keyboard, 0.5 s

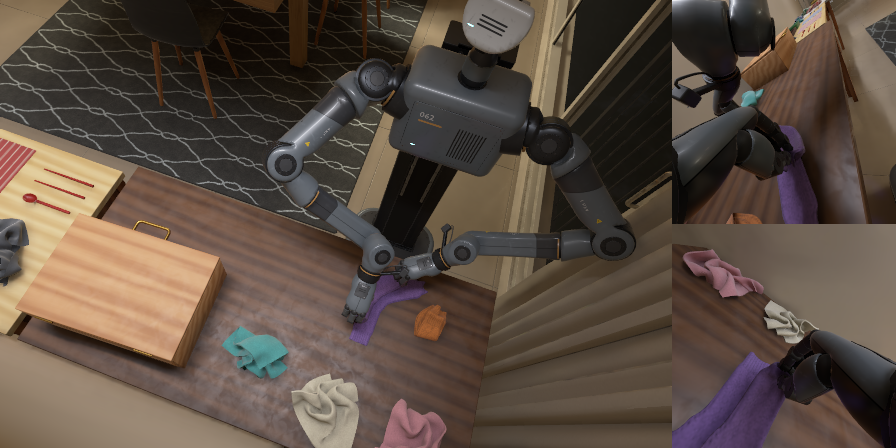R 156 1203 320, -5 99 -10, -40 -12 -91, 0, tips 17 47 120, 25 59 125, 6 57 124, -13 52 121. L 303 1203 443, -13 99 -3, 97 13 22, 0, tips 17 -46 120, 24 -58 124, 6 -57 124, -13 -52 121. Base. Camera 2074, 7 89 45, 100 -8 0

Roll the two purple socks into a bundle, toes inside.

R> d4 f1 s6 L> d5 f1 s6
